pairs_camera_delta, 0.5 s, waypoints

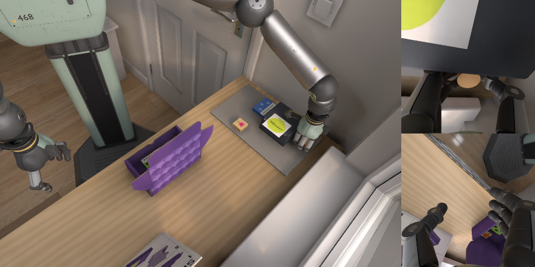R -396 102 702, -5 55 83, 2 -83 55, 72, tips 0 -46 145, 23 44 147, 0 44 147, -23 44 147. L 384 27 965, 12 51 85, 61 -71 35, 34, tips 0 26 144, 23 -5 145, 0 -25 147, -23 -16 147. Base. Camera 1608, 5 -56 -83

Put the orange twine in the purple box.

R: position x=+0 y=+0 z=+0 grip=+1 thumb thumb_x=+0 thumb_y=-1 thumb_z=+0 index index_x=+0 index_y=+0 index_z=+0 middle middle_x=+0 middle_y=+0 middle_z=+0 ring ring_x=+0 ring_y=+0 ring_z=+0 | L: position x=+2 y=-24 z=-33 grip=-15 thumb thumb_x=+0 thumb_y=-8 thumb_z=-2 index index_x=+0 index_y=+0 index_z=+0 middle middle_x=+0 middle_y=+6 middle_z=-1 ring ring_x=+0 ring_y=+6 ring_z=-2 | base forward=+0 left=+0 turn_left=+0.0
